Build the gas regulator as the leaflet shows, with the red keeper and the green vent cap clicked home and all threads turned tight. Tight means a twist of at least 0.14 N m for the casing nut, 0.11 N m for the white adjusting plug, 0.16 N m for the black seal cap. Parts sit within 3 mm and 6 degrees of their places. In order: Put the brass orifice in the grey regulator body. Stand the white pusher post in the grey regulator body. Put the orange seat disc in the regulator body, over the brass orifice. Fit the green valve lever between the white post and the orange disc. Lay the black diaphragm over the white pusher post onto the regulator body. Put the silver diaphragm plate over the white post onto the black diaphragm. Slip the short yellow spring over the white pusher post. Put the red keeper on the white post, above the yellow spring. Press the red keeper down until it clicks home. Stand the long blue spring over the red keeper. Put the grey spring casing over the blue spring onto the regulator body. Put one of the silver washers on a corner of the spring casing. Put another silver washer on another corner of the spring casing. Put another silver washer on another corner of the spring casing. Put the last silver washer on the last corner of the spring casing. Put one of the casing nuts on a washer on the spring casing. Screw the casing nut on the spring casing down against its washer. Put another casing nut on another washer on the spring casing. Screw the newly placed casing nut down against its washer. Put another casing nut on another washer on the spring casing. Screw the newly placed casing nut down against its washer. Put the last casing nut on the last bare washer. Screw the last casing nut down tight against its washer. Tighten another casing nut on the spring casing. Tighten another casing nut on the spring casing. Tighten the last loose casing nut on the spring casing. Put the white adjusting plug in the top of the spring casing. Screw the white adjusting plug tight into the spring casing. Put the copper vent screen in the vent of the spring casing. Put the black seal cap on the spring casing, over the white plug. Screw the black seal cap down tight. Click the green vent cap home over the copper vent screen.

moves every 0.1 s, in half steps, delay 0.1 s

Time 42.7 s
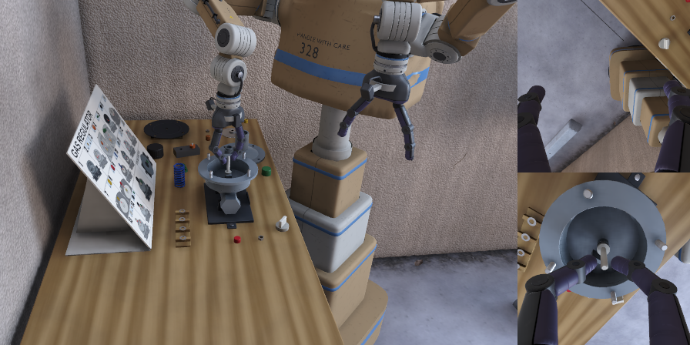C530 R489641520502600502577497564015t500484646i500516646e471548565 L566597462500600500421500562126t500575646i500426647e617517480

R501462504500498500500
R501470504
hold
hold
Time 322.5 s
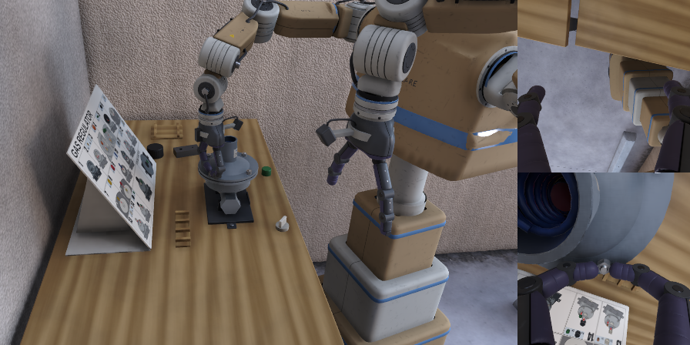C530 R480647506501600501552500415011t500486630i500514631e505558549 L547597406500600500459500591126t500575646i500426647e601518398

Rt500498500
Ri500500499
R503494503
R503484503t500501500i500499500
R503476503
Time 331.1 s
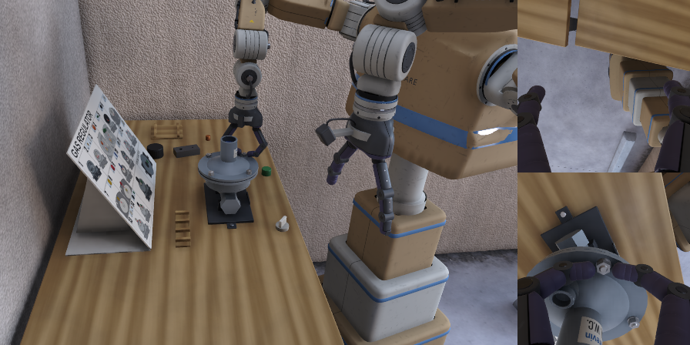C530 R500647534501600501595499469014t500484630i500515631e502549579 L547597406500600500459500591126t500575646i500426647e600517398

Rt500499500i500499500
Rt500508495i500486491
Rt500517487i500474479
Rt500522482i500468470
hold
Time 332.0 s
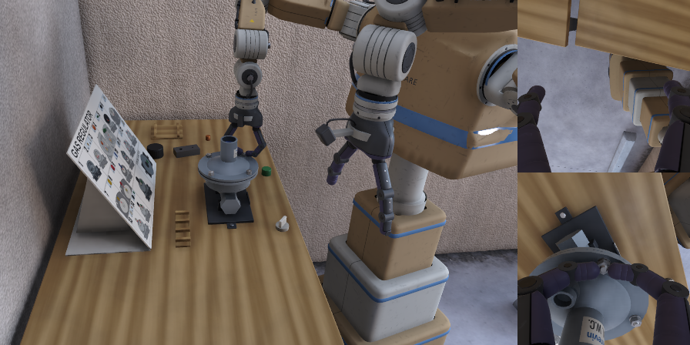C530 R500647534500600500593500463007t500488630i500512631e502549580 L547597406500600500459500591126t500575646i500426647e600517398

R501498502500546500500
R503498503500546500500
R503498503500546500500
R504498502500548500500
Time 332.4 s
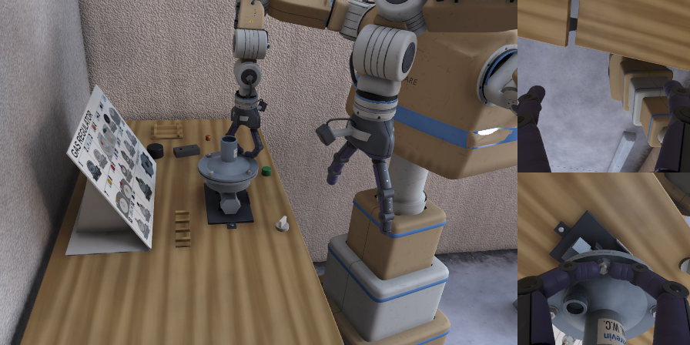C530 R500647534501600500576500435007t500488630i500512631e501551581 L547597406500600500459500591126t500575646i500426647e600517398

R504498502500548500500e499502498
R504498502500546500500
R504498502501544502500
R504498502500534500500
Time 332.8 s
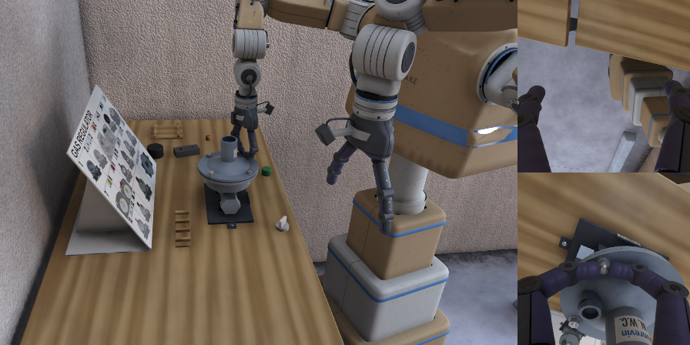C530 R500647534501600500549500413007t500488630i500512631e501551581 L547597406500600500459500591126t500575646i500426647e600517398

R504498502500524500500
R501498502500500500500
hold
hold
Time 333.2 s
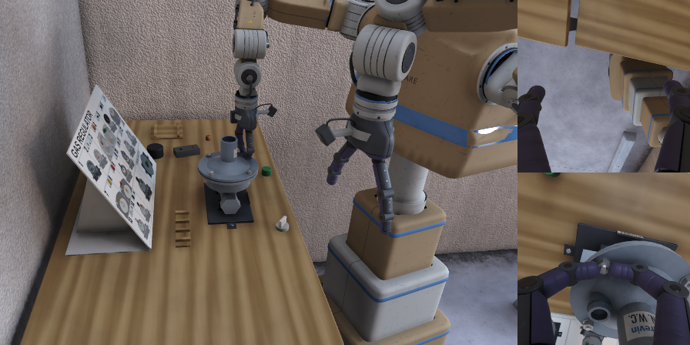C530 R500647534500600500536500407007t500488630i500512631e501552581 L547597406500600500459500591126t500575646i500426647e600517397

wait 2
Rt500522482i500466469
Rt500512493i500481488
Rt500499500i500499500
Rt500497500i500502500
Rt500495500i500505500
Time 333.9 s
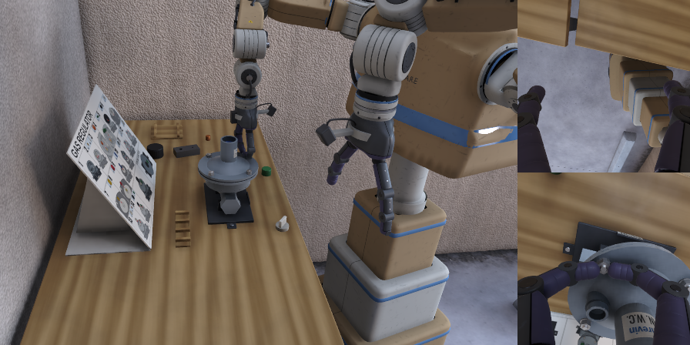C530 R500647534500600500537500407007t500488630i500512631e501552581 L547597406500600500459500591126t500575646i500426647e600517398

Rt500492500i500508500
Rt500494500i500508500
Rt500498500i500504500
Ri500501500
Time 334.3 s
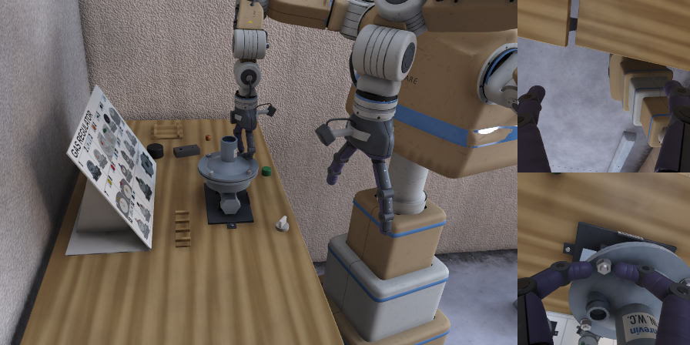C530 R499647534500600501537500407022t500480630i500519631e501552581 L547597406500600500459500591126t500575646i500426647e600517398

R503486500i500499499
R503468500
R512450487500494500500
R526438462500484500500e507450462
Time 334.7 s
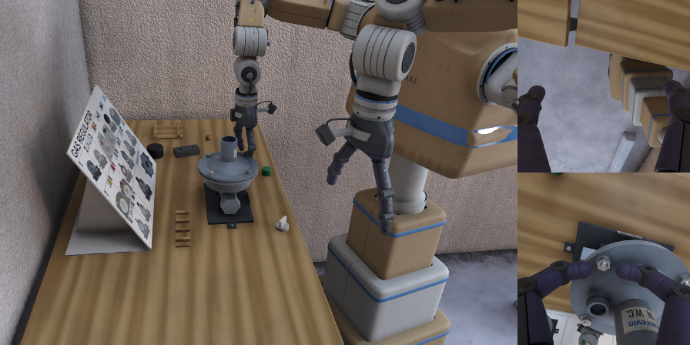C530 R500644534500600500537500407022t500480630i500520631e501550581 L547597406500600500459500591126t500575646i500426647e600517398

R544462437502474499500e507456431
R556506418502466499500e507490403
R563536407500460500500
R565544406498460501500
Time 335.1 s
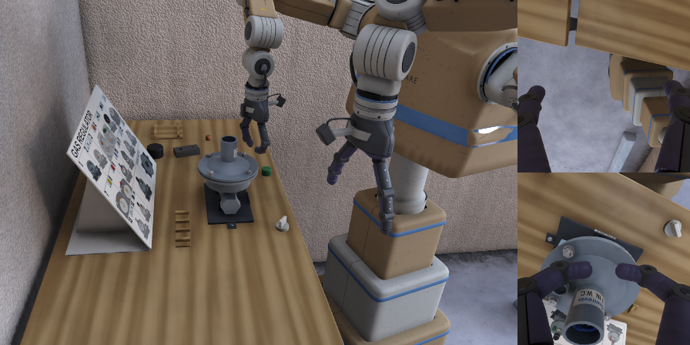C530 R508638522501600501553501415022t500480630i500519630e503544568 L547597406500600500459500591126t500575646i500426647e600517398

R566546408497460500500
R566550410497460500500
R554562428498468501500
R538580449498478501500
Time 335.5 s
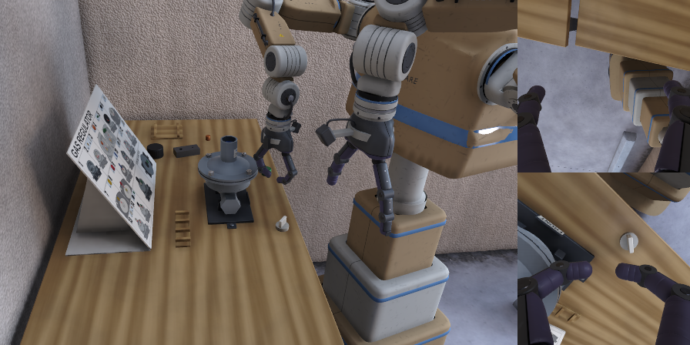C530 R521649501500600501576500435022t500480630i500519630e508552545 L547597406500600500459500591126t500575646i500426647e600517398

R522578471497486500500
R506556492
R500532503
hold
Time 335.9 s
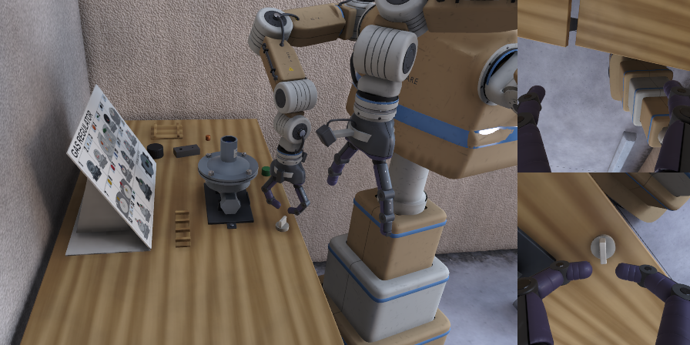C530 R527665493501600501583500444022t500480630i500519630e513564535 L547597406500600500459500591126t500575646i500426647e600517398

R501500504
hold
hold
hold
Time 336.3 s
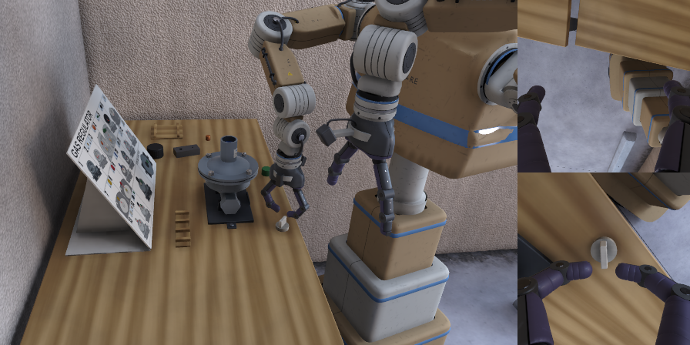C530 R527666493500600500583500444022t500480630i500519630e513565535 L547597406500600500459500591126t500575646i500426647e600517398

hold
R501498504
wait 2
R500500503500498500500t500501500i500499500
R501510504500490500500t500504500i500495500
R503522503500484500500t500504500
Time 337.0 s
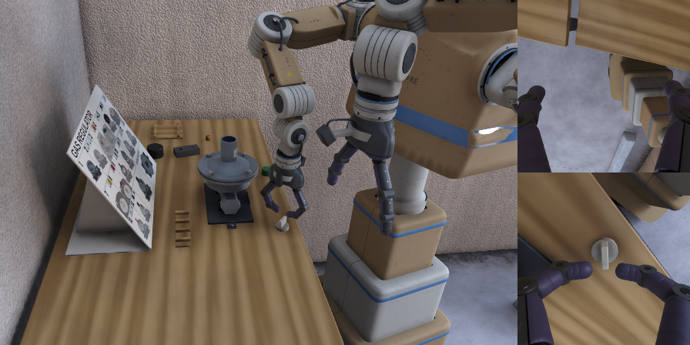C530 R526667494500600500584500445021t500481630i500519630e513565535 L547597406500600500459500591126t500575646i500426647e600517398

R503530503500486500500t500504500i500495500
R503532503t500503500i500495500
R503520503t500503500i500495500
R501506502498500501500t500503500i500495500
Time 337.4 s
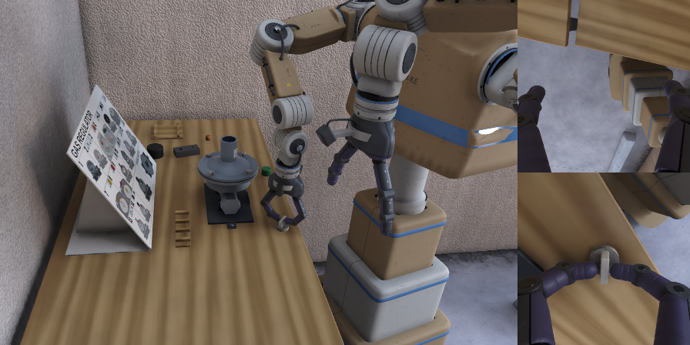C530 R527673494501600501588500452011t500485630i500513630e514569534 L547597406500600500459500591126t500575646i500426647e600517398

Rt500504500i500495500
Rt500501500i500495500
Rt500501498i500497498
Rt500504496i500493495
R500494503t500507495i500490493
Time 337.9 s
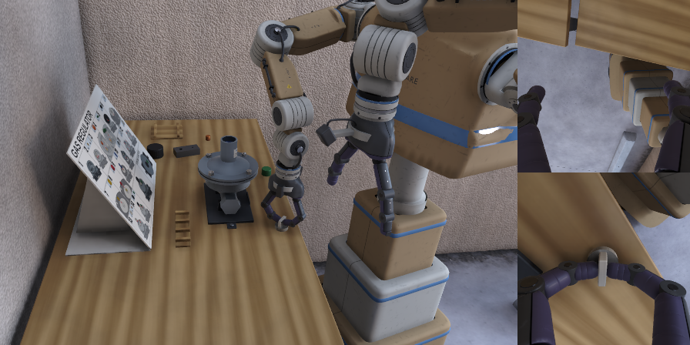C530 R527674494500600500588500452005t500487630i500509631e514570534 L547597406500600500459500591126t500575646i500426647e600517398

R500478503
R500454503t500507496i500490494
R500422506500498500500t500507497
R495394507500490500500
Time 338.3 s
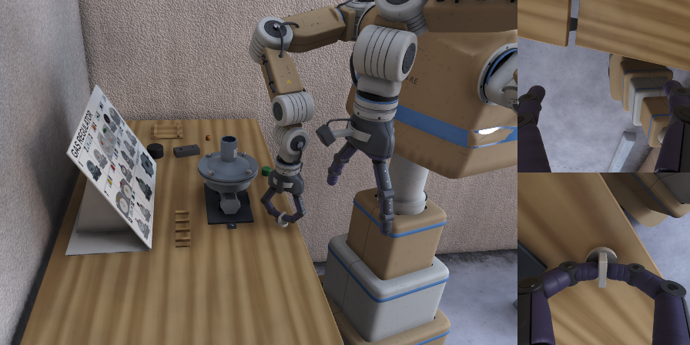C530 R527671494500600500588500452003t500489629i500508629e513567535 L547597406500600500459500591126t500575646i500426647e600517398

R486384512502468499500i500489494e493408519
R477388519502444499500
R471412525502428499500
R466438528502418499500
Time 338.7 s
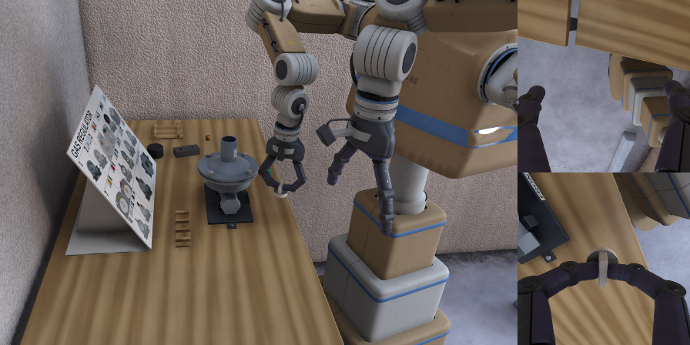C530 R524647496500600500596500473003t500489629i500508630e511548540 L547597406500600500459500591126t500575646i500426647e600517398

R466458528500416500500
R465464527500416500500
R467468526500416500500e504462523
R467470526500416500500
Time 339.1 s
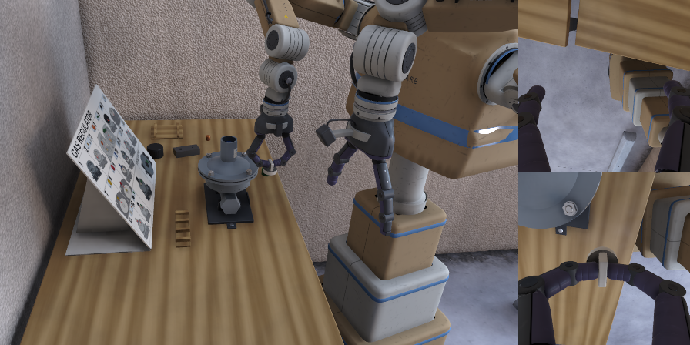C530 R516636501500600500594500535003t500489629i500508630e510538548 L547597406500600500459500591126t500575646i500426647e600517398

R466468528500414500500
R466468528501416502500
R464468528501414502500
R465468527500414500500
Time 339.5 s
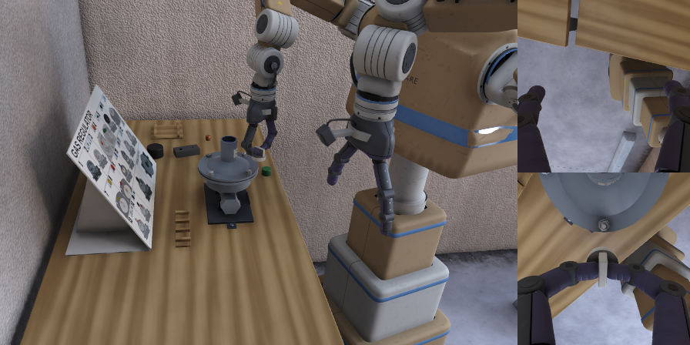C530 R508630507500600500556500583003t500489629i500508630e511530554 L547597406500600500459500591126t500575646i500426647e600517397

R466466528500414500500e504480526
R468468527500414500500e498490525
R466468528500414500500e497494524
R465468527500414500500e497498524
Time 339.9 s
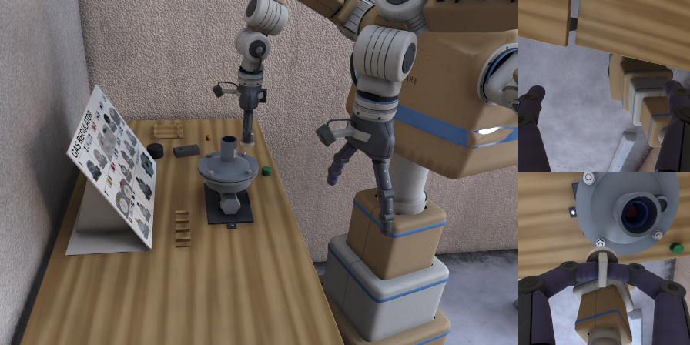C530 R501623512500600500495500600003t500489629i500508630e511525560 L547597406500600500459500591126t500575646i500426647e600517398

R465468527500412500500e497498521
R469472526502416499500e499498517
R469488526501420502500e495506512
R473508523500428500500e489518509
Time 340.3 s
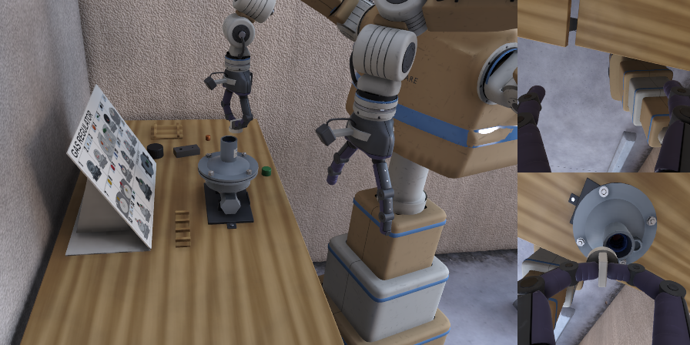C530 R493617518501600500437500577003t500489629i500508630e511524566 L547597406500600500459500591126t500575646i500426647e600517398

R483528514500454500500
R495536507500482500500
R503524503
hold
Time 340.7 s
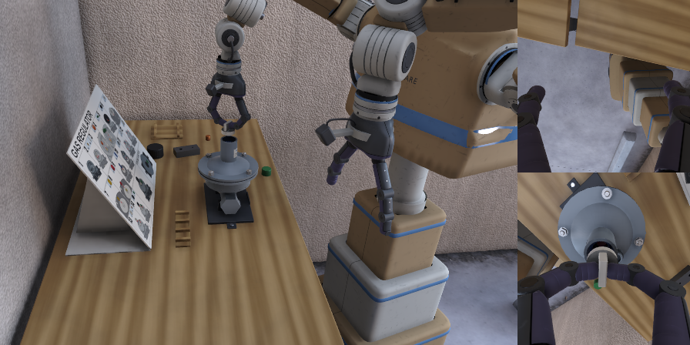C530 R489622521501600500414501550003t500489629i500508630e509528567 L547597406500600500459500591126t500575646i500426647e600517398

hold
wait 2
R501498502
hold
R503498500
